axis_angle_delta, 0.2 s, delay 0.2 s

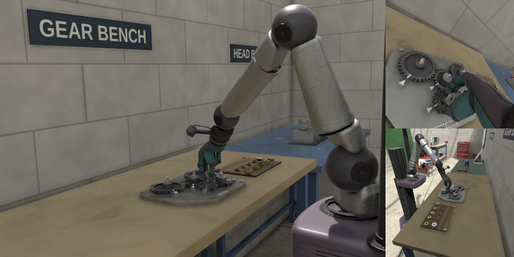R 523 -63 908, 0 0 -100, 86 -51 0, 23, tips 15 27 124, 23 65 125, 6 65 125, -10 42 58, -21 41 52. Base. Camera -191 924 1241, 61 -78 -14, -79 -61 -3

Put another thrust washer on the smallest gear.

position: 0.0 -0.1 -0.7; rotation: -0.03 -0.96 -0.29 0.1; gripper: 1.4; thumb: 0.1 0.6 -0.2; index: 0.0 -0.2 0.0; middle: 0.0 -0.3 -0.1; ring: 0.0 0.1 -0.1; little: 0.0 0.1 -0.1
base: 0.0 0.0 0.0
